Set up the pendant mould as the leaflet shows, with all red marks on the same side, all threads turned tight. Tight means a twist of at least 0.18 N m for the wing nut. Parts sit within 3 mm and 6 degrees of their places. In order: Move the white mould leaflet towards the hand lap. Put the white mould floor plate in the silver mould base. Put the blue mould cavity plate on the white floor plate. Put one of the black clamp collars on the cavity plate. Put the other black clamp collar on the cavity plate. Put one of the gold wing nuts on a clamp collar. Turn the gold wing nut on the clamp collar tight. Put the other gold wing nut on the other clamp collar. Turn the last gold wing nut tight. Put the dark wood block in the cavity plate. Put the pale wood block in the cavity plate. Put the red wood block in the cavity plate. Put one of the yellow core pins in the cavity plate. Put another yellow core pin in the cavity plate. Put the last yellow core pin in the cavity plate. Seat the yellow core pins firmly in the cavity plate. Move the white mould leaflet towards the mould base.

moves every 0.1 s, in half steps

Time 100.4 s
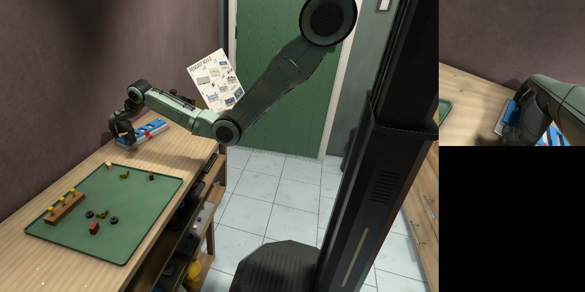C532 R396637481496600494419500559038t517517640i520594641m508554576r487551567e503600439

R500498500t501500501i500499500m500500501r500499501
R500494500t502500499i500501499m500499506r500498506
R500486500m500500507
R500476500t501499499m500500507r500499507
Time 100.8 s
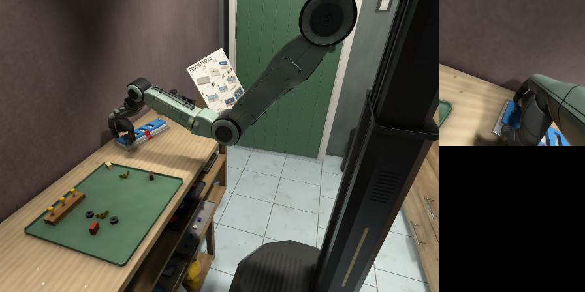C532 R396635481496600494419500559038t519517639i520594640m508554582r487549573e503600439

R500464500i500501500m500499506r500499506
R500454500m500499507r500499506
R505456475500496500500t501503494i501497494
R512468439502488499500t502507490i502494490
